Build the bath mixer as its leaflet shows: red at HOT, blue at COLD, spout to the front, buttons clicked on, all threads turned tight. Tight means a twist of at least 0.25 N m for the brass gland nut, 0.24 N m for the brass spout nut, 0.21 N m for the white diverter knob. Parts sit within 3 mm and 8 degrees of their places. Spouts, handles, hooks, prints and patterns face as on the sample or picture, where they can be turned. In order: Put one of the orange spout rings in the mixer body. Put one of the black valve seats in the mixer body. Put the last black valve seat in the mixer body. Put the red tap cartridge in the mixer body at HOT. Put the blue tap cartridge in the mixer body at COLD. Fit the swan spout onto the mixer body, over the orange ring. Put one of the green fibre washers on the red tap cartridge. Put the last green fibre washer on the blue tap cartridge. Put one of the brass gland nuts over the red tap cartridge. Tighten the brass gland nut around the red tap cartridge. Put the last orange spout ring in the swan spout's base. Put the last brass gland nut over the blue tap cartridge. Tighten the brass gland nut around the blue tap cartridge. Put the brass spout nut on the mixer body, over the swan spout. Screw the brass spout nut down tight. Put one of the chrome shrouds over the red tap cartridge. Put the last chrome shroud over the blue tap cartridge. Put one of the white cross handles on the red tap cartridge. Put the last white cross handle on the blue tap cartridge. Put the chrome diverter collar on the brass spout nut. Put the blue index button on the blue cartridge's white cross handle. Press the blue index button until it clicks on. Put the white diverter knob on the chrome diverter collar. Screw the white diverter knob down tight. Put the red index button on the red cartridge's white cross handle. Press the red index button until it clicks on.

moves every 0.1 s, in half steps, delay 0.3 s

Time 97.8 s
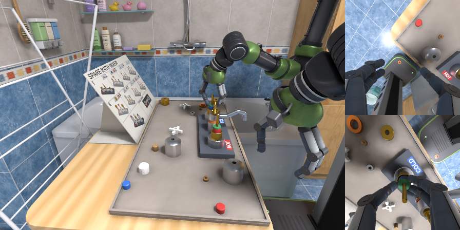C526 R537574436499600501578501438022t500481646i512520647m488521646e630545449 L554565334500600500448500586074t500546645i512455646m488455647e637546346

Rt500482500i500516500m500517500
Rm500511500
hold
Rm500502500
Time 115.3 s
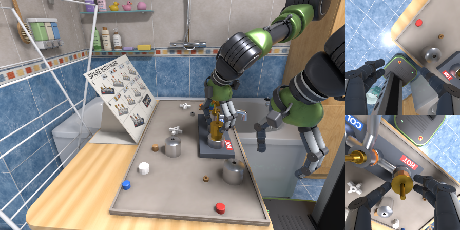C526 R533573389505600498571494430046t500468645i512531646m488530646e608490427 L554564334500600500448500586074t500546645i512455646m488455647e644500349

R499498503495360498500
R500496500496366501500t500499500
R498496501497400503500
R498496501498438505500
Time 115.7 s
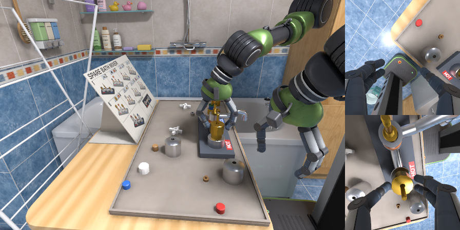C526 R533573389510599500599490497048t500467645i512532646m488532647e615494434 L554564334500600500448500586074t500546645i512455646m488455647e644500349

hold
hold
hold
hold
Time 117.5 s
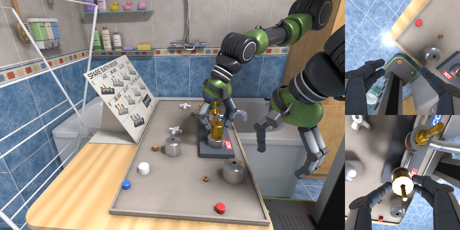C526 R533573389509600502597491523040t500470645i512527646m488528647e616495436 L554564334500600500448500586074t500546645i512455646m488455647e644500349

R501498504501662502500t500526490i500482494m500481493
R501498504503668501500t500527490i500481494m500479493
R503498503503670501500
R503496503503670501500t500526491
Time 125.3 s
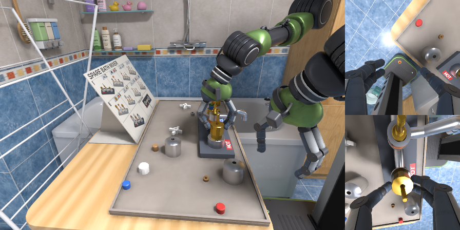C526 R533573389510599497596489474037t500472645i512525646m488526646e613493433 L554564334500600500448500586074t500546645i512455646m488455647e644500349

R504496505504670500500
R505496502504668500500
R505496502504668499500
R505496502504668499500
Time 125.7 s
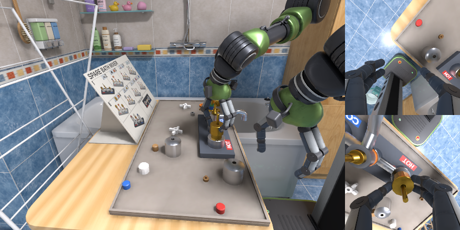C526 R533574389504599490542489410036t500473644i512525646m488526646e605488426 L554564334500600500448500586074t500546645i512455646m488455647e644500349

R505496502502668499500
R505496502502668499500
R504496500501670497500
R504496500501670497500
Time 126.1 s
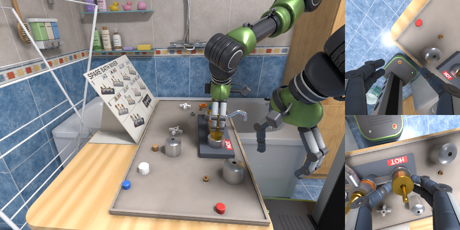C526 R533574389496600491457490410036t500473644i512525646m488525646e594480421 L554564334500600500448500586074t500546645i512455646m488455647e644500349

R504496500501670497500
R503498501501668497500
R502498499499668498500
R502498499499668498500
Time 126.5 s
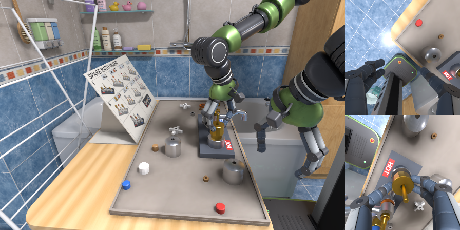C526 R533574389491600498403490476036t500473644i512525646m488525646e589477423 L554564334500600500448500586074t500546645i512455646m488455647e644500349

R502496499497670499500
R500496500497670499500
R500498500497670499500
R501498502498670501500
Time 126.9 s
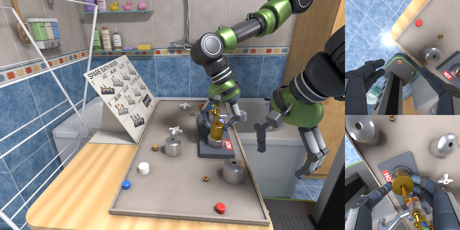C526 R533574389492600506420490559036t500473644i512525646m488525646e596484430 L554564334500600500448500586074t500546645i512455646m488455647e644500349

R501498502498670501500
R501498502499668503500
R501498502499660503500
R501498502499650503500
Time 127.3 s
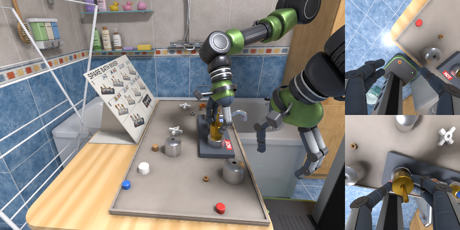C526 R533574389500599510494490599036t500473644i512525646m488525646e607491436 L554564334500600500448500586074t500546645i512455646m488455647e644500349

R501496502497624503500
R501496502498582505500
hold
hold
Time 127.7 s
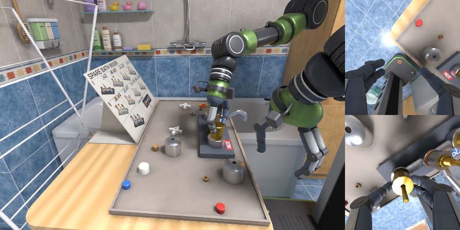C526 R533574389508599507567490573036t500473644i512525646m488525646e614495438 L554564334500600500448500586074t500546645i512455646m488455647e644500349

hold
hold
hold
R501496502500494500500t500515496i500489497m500489497
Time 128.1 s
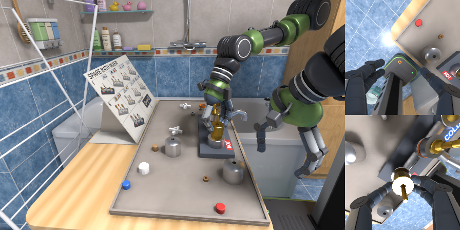C526 R533574389508600505580491559036t500473644i512525646m488525646e616495438 L554564334500600500448500586074t500546645i512455646m488455647e644500349

R503496501500486500500t500501500i500499500m500499500
R503498501500464500500t500499500i500501500m500501500
R503498501500440500500t500498500i500502500m500502500
R504498500500406500500t500497500i500503500m500503500
R504500500498378501500i500503500m500503500
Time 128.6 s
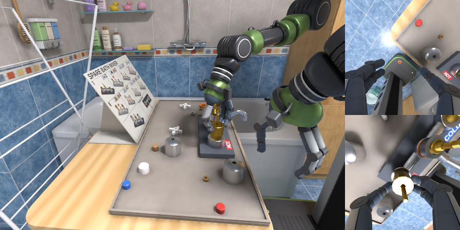C526 R533574389507600505578491562038t500471645i512526646m488527646e615495438 L554564334500600500448500586074t500546645i512455646m488455647e644500349

R504498500498356501500t500498500
R504498499496342501500
R502498499496334500500
R502498499496330500500t500500499
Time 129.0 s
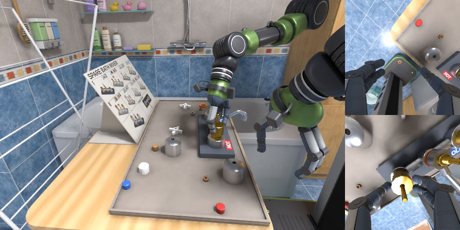C526 R533574389505599509541490591045t500468645i512529646m488530646e612494438 L554564334500600500448500586074t500546645i512455646m488455647e644500349

R502496499496330500500t500501500i500502500m500501500
R504496500497330499500m500502500
R504496500497330499500t500500501
R505496502499330498500
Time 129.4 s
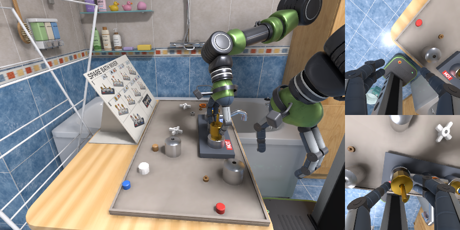C526 R533574389496600509458490590046t500467645i512530646m488530646e601488434 L554564334500600500448500586074t500546645i512455646m488455647e644500349

R505496502499330496500
R505496502501330497500
R505496502501328497500
R505496502501328497500
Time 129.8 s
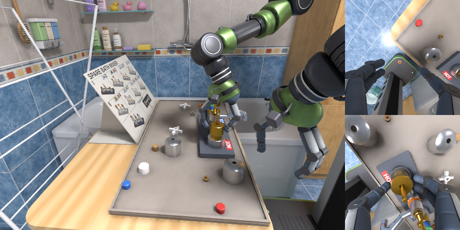C526 R533574389490599502404490525048t500467645i512532646m488532646e591480427 L554564334500600500448500586074t500546645i512455646m488455647e644500349

R504496505501328497500t500499500
R502496506502330499500
R502496506502330499500
R501498504503330501500
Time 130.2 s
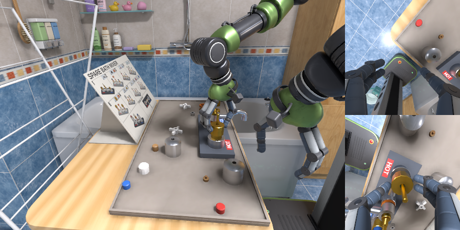C526 R533574389492600494420490440048t500467645i512532646m488532646e590476421 L554564334500600500448500586074t500546645i512455646m488455647e644500349

R501498504503330501500
R501498504501330502500
R501498502501330502500
R501498502501330502500
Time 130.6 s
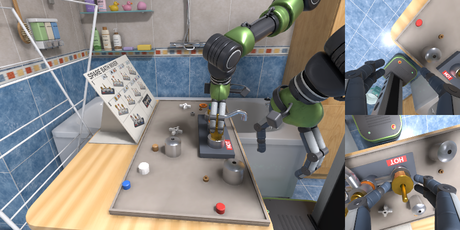C526 R533574389500599490496490401049t500466645i512532646m488532646e599484423 L554564334500600500448500586074t500546645i512455646m488455647e644500349

R501498502501328502500
R501498502501330502500
R501496502500338504500
R498496501498348505500
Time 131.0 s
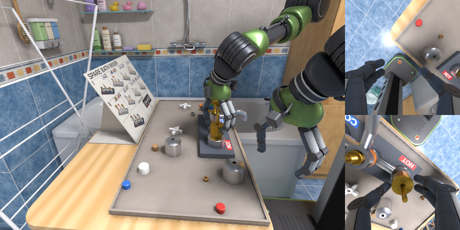C526 R533574389508599493575489434049t500466645i512532646m488532646e610491430 L554564334500600500448500586074t500546645i512455646m488455647e644500349

R498496501498370505500
R496498501498412505500
hold
hold
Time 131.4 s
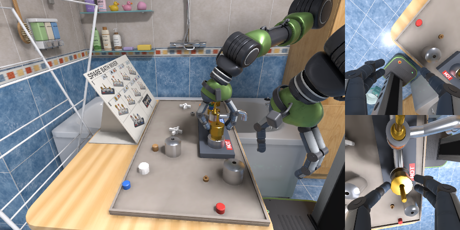C526 R533574389511599501599489512049t500466645i512532646m488532646e615495436 L554564334500600500448500586074t500546645i512455646m488455647e644500349

hold
hold
hold
R503498501500510500500t500505500i500495500m500495500
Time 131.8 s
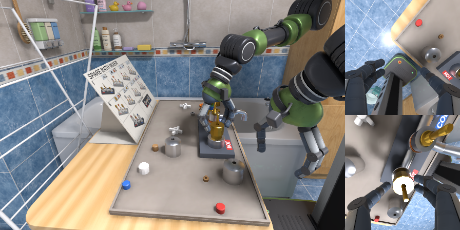C526 R532574389508600503591491540049t500466645i512532646m488532646e616495437 L554564334500600500448500586074t500546645i512455646m488455647e644500349

R503498503500522500500
R503498503500546500500t500505500
R503498503502572499500t500505500i500495500m500495500
R503498503502604499500t500505499i500497500m500497500
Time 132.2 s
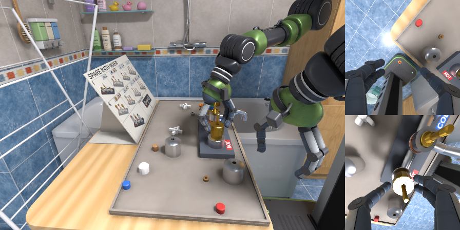C526 R532574389508600503593491537042t500469645i512529646m488529646e616495437 L554564334500600500448500586074t500546645i512455646m488455647e644500349

R501500504502630499500t500515495i500490497m500489497
R501500504501650502500t500525491i500483495m500483495
R501498504501662502500t500527489i500482494m500481494
R504498505503668501500t500527490i500480494m500480494
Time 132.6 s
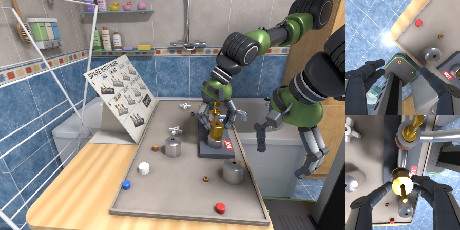C526 R533574389510599499599490493038t500471645i512526646m488526646e615494434 L554564334500600500448500586074t500546645i512455646m488455647e644500349

R504498505503670501500
R503498503504670500500
R505496502504670500500
R505496502504668499500
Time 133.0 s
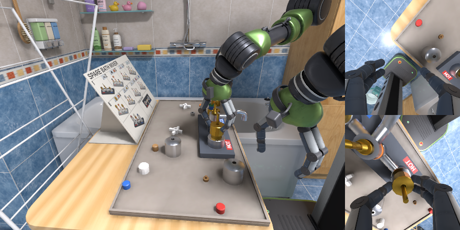C526 R533574389506599491560489421036t500473644i512525646m488526646e607490428 L554564334500600500448500586074t500546645i512455646m488455647e644500349

R505496502504668499500
R505496502501668497500
R504496500501670497500
R504496500501670497500
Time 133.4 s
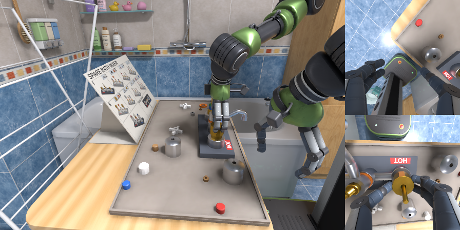C526 R533574389497600490478490403036t500473644i512525646m488526646e596481422 L554564334500600500448500586074t500546645i512455646m488455647e644500349

R504496500501670497500
R503496501499670496500
R502498499499670496500
R502498499497670497500
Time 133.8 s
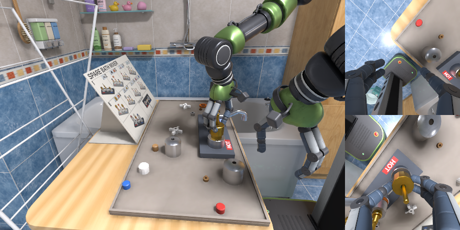C526 R533574389491600496411490455036t500473644i512525646m488526646e589476422 L554564334500600500448500586074t500546645i512455646m488455647e644500349

R502498499497670499500
R502498499497670499500
R500498500497672499500
R500498500497672499500
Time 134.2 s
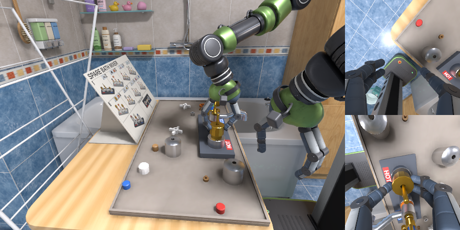C526 R533574389491600505409490539036t500473645i512525646m488526646e593482428 L554564334500600500448500586074t500546645i512455646m488455647e644500349

R501498502496672500500
R501498502496670501500
R501498502497668503500
R501498502497660503500
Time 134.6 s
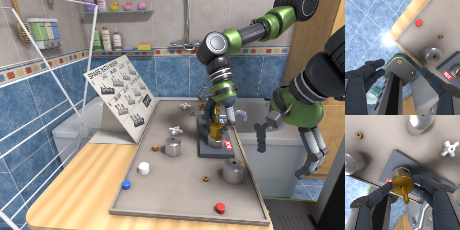C526 R533574389498599510472490596036t500473645i512525646m488526646e604490435 L554564334500600500448500586074t500546645i512455646m488455647e644500349

R501498502497652503500t500525491i500482494m500482494
R501498502497626503500
R501496502497584503500
hold
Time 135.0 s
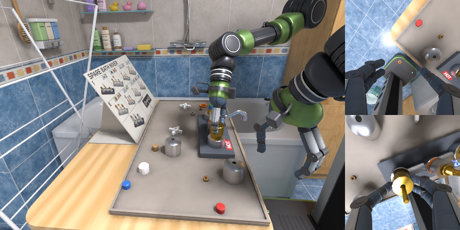C526 R533574389506599509553489584036t500472645i512525646m488525646e613494438 L554564334500600500448500586074t500546645i512455646m488455647e644500349

hold
hold
hold
hold
